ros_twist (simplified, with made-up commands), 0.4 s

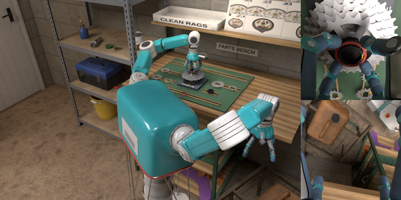R 294 -383 1002, 0 0 -100, 0 100 0, 126, tips 0 -73 123, 72 0 123, 0 72 123, -72 0 123. L 478 380 970, -2 1 -100, -29 -96 -1, 37, tips 0 24 123, 25 0 123, 0 -26 123, -26 0 123. Base. Camera -417 -983 1824, 33 77 -55, 90 -44 -7

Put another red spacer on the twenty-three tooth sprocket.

right_twist: {linear: {x: 0.000, y: 0.000, z: 0.000}, angular: {x: 0.00, y: 0.00, z: 0.00}}
right_gripper: {position: 0.126}
right_thumb: {thumb_x: 0.000, thumb_y: 0.000, thumb_z: 0.000}
right_index: {index_x: 0.000, index_y: 0.000, index_z: 0.000}
right_middle: {middle_x: 0.000, middle_y: 0.000, middle_z: 0.000}
right_ring: {ring_x: 0.000, ring_y: 0.000, ring_z: 0.000}
left_twist: {linear: {x: -0.001, y: 0.001, z: -0.018}, angular: {x: 0.00, y: 0.00, z: 0.00}}
left_gripper: {position: 0.023}
left_thumb: {thumb_x: 0.000, thumb_y: 0.000, thumb_z: 0.000}
left_index: {index_x: 0.003, index_y: 0.000, index_z: 0.000}
left_middle: {middle_x: 0.000, middle_y: 0.000, middle_z: 0.000}
left_ring: {ring_x: 0.000, ring_y: 0.000, ring_z: 0.000}
cmd_vel: {linear: {x: 0.000, y: 0.000}, angular: {z: 0.000}}
